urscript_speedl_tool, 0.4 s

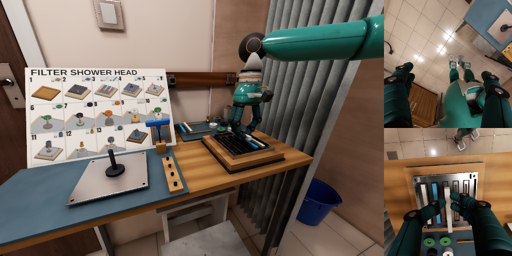R 165 175 394, 2 100 -9, -95 -1 -32, 6, tips 0 -12 145, 12 11 146, -12 11 147. L -298 -138 -91, 0 100 0, 62 0 78, 126, tips 0 75 145, 12 -74 147, -12 -74 147. Base. Head -52 22. Camera 251, 0 37 93, 100 0 0

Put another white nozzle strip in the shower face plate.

speedl(in_tool([0.012, -0.006, 0.035, -0.01, 0.02, 0.00]), a=5) # right
rq_move(255) # right
set_thumb([0.000, 0.000, 0.000]) # right
set_index([0.000, 0.000, 0.000]) # right
set_middle([0.000, 0.000, 0.000]) # right
speedl(in_tool([0.000, 0.000, 0.000, 0.00, 0.00, 0.00]), a=5) # left
rq_move(0) # left
set_thumb([0.000, 0.000, 0.000]) # left
set_index([0.000, 0.000, 0.000]) # left
set_middle([0.000, 0.000, 0.000]) # left
set_base([0.000, 0.000, 0.000])
set_head([0.00, 0.00])
